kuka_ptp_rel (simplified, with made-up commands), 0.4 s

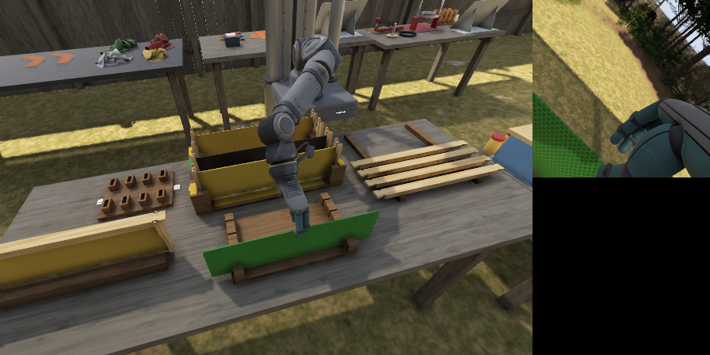R joints 8 72 -53 48 91 51 -64, 669 -250 155, 11 0 -99, 99 0 11, 24, tips 13 21 105, 18 57 106, 4 57 106. Torso joints 576. Base. Camera 971 -385 613, -71 16 -69, 25 97 -3

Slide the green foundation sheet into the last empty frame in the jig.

PTP_REL {A1 0.23, A2 0.18, A3 0.02, A4 -0.49, A5 -0.13, A6 0.03, A7 0.27}
GRIP(24.2)
